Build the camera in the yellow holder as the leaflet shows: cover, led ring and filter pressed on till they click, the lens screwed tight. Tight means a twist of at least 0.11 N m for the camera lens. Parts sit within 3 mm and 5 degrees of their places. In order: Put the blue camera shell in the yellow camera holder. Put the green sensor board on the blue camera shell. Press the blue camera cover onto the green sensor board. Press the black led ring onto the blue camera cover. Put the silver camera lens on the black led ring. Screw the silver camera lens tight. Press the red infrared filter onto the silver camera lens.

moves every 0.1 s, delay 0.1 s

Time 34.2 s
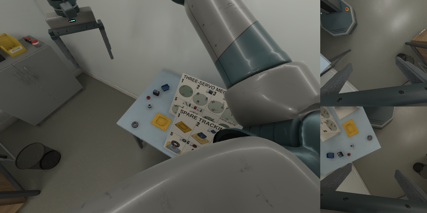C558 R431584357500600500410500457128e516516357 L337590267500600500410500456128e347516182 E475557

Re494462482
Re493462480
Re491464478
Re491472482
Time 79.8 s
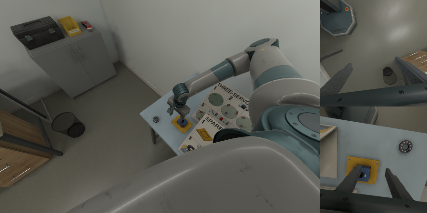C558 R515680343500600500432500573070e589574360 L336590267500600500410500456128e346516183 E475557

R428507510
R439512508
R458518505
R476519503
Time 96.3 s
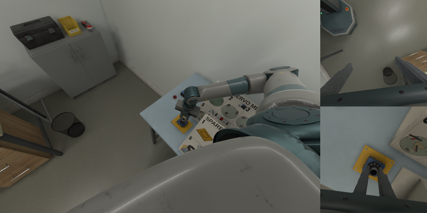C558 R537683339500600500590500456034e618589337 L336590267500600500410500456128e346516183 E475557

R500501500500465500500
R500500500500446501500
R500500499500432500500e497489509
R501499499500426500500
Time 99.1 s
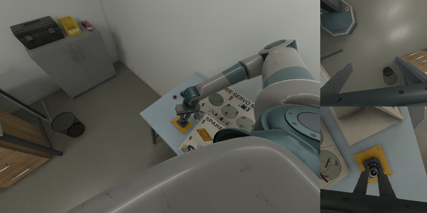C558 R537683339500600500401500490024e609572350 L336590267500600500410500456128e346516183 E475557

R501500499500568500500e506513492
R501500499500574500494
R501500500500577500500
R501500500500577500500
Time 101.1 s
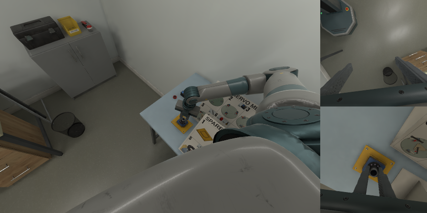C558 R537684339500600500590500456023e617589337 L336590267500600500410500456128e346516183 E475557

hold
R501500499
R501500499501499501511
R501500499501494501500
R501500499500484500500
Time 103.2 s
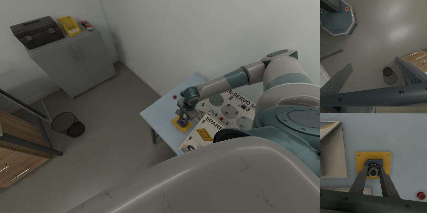C558 R537684339500600500428499569034e612577347 L336590267500600500410500456128e346516183 E475557

R501499500500422500500e486484513
R501500500500426500500
R501500500500445500500
hold
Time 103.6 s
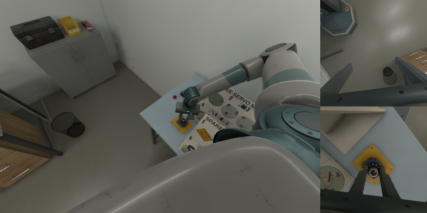C558 R537684339500600500401500488034e609572350 L336590267500600500410500456128e346516183 E475557

R501499499
hold
hold
hold
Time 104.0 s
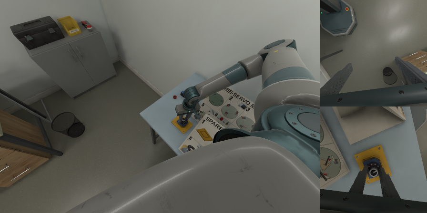C558 R537684339500600500403500477034e609571350 L336590267500600500410500456128e346516183 E475557

R501499499500507500484
R501499499500516500500
R501500499500535500500
R501500499500553500500e505510494
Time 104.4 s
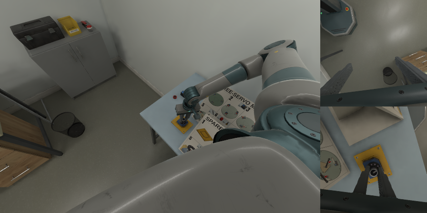C558 R537684339500600500400500497024e609572350 L336590267500600500410500456128e346516183 E475557

R501500499500567500500
R501500499500574500494
R500500499500577500500e508514491
R500500499500578501500
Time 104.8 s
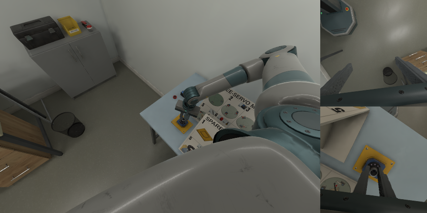C558 R537684339501600500420500559024e611576347 L336590267500600500410500456128e346516183 E475557

R500500499500578501500
R501500499500578501500e506511491
R500500499500578501500
R500500499500578500500
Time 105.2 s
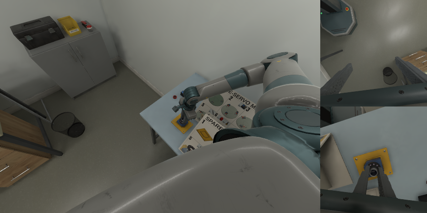C558 R537684339500600500500500600024e614580344 L336590267500600500410500456128e346516183 E475557

R500500499500578500500
R500500499500578500500e504512492
R501500500501578501500
R501500500501578501500
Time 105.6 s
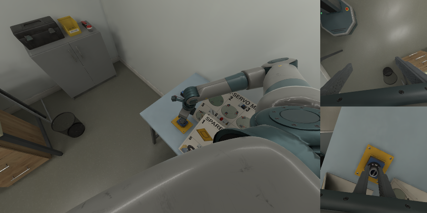C558 R537684339500600500566500575024e615584341 L336590267500600500410500456128e346516183 E475557

R501500500501578500500e504511492
R501500500500578500500
R500500500500578500500
R500500499500574500500
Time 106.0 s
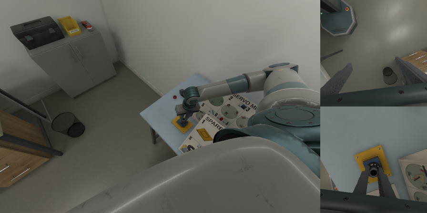C558 R537684339500600500600500492024e617588338 L336591267500600500410500456128e346516183 E475557

R500500499501555500500
hold
Re499500501
hold
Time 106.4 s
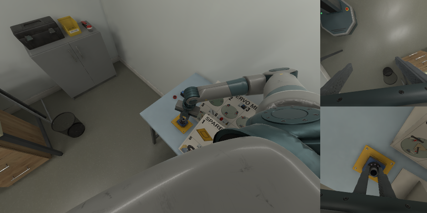C558 R537684339500600500590500456024e617590337 L336591267500600500410500456128e346516183 E475557

R501500500
hold
hold
R501500500500494500510
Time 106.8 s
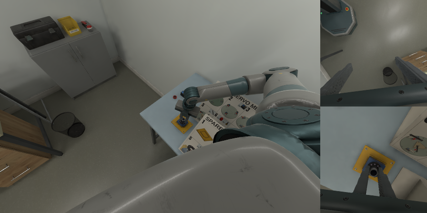C558 R537684339500600500590500456024e617589337 L336591267500600500410500456128e346516183 E475557

R501500500500485500500
R501500500500465500500
R500499499500446500500
R500499499500432500500
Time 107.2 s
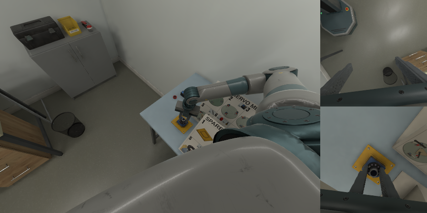C558 R537684339500600500598500482034e617589338 L336591267500600500410500456128e346516183 E475557

R500499499500426500500e495489510
R501499499500423500500
R501499499500423500500
R501499499500422500500e495487510
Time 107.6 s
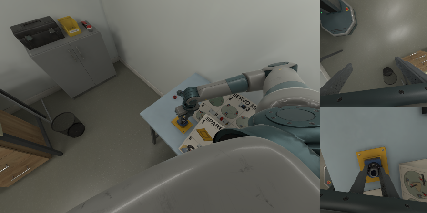C558 R537684339500600501581499558034e616585340 L336591267500600500410500456128e346516183 E475557

R501500499500422500500
R501500500500422500500
R501500500499422500500e493487511
R501499500499422500500
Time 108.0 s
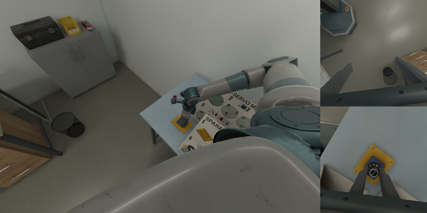C558 R537684339500600501512499599034e614582343 L336590267500600500410500456128e346516183 E475557

R501499499500422500500
R501499499500423500500e491486511
R501499499500423500500
R501499499500422500500
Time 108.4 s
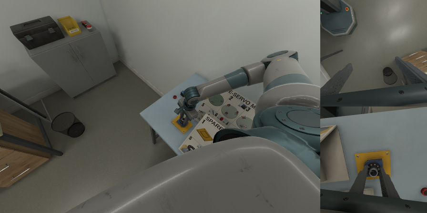C558 R537684339500600500428500569034e612577346 L336590267500600500410500456128e346516183 E475557

R501499499500422499500
R501500499500422499500e488487512
R501499500500426499500
R501500500500445500500
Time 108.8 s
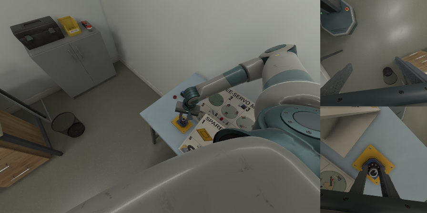C558 R537684339500600500400500505034e609573349 L336590267500600500410500456128e346516183 E475557

hold
hold
R501499499
hold
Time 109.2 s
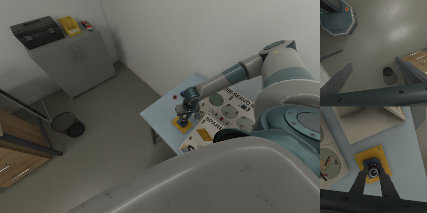C558 R537684339500600500403500477034e609572350 L336590267500600500410500456128e346516183 E475557

hold
R501499499500506500485
R501499499500516500500
R501499499500535500500e502506497
R501500499500554500500
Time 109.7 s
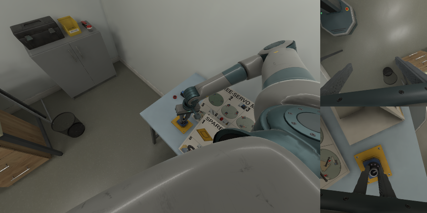C558 R537684339500600500401500485024e609573350 L336590267500600500410500456128e346516183 E475557

R500500499500567500500
R501500499500574500494e507513491
R500500499500577500500
R501500499500578501500
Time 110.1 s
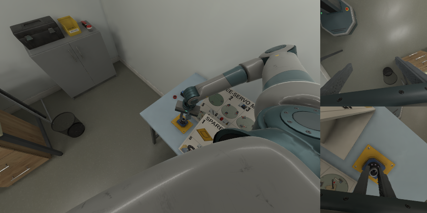C558 R537684339501600500414500551024e611576347 L336590267500600500410500456128e346516183 E475557

R500500499500578501500e507512491
R501500499500578501500
R500500499500578500500
R500500499500578500500
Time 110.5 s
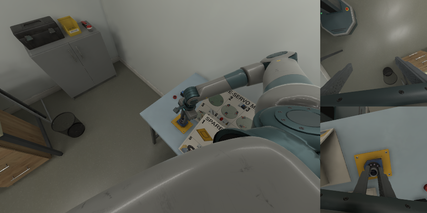C558 R537684339500600500479500598024e614580344 L336590267500600500410500456128e346516183 E475557

R500500499500578500500e504512492
R500500499501578500500
R500500500501578500500
R500500500501578500500
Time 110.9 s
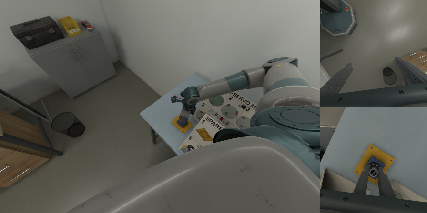C558 R537684339501600500558500581024e615584341 L336590267500600500410500456128e346516183 E475557

R501500500501578501500e504511491
R501500500501578501500
R501500500501578501500
R501500499500574500500
